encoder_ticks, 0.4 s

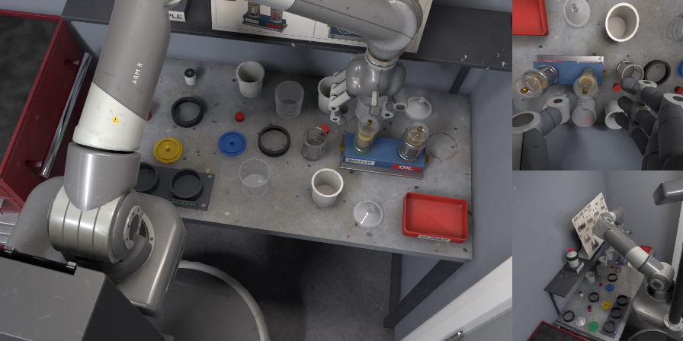R joints -1 56 -67 94 32 83 163, 493 -384 197, 0 2 -100, -7 100 2, 60, tips 0 -42 176, 30 40 178, 0 41 178, -30 40 178. Torso joints 856. Base. Camera -183 -330 1199, 43 12 -90, 24 -97 -1
2032,2687,1280,3123,2411,2994,3899,60,0,-42,176,30,40,178,0,41,178,-30,40,178,856,0,0,2048

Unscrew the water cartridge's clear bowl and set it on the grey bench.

2046,2818,1231,3100,2531,3039,3928,60,0,-43,176,30,40,178,0,40,178,-30,40,178,856,0,0,2048
